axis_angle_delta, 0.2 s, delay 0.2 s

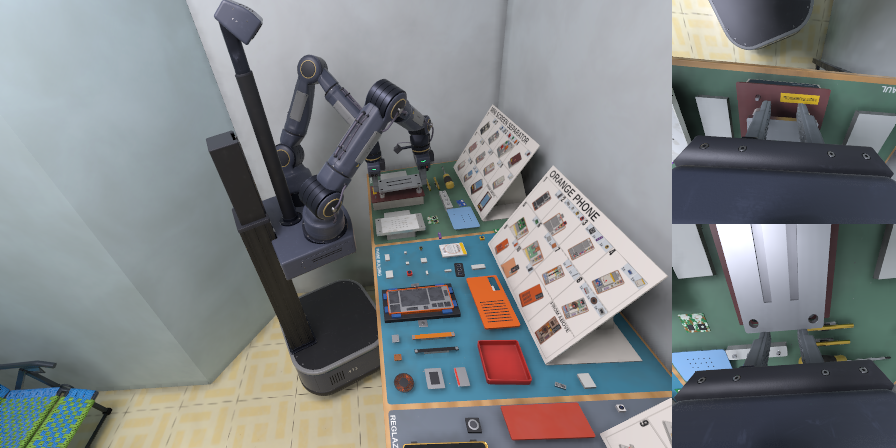R 515 -74 85, 2 -1 -100, 42 91 0, 34. L 343 7 81, -2 1 -100, 42 91 0, 34. Base. Camera -142 -1081 766, 21 79 -57, 91 -37 -19

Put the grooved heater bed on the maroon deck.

right position: -0.7 0.3 -0.5; rotation: 0.38 0.92 -0.07 2.4; gripper: 3.4
left position: 0.6 -0.4 0.0; rotation: -0.88 -0.45 -0.14 0.9
base: 0.0 0.0 0.0
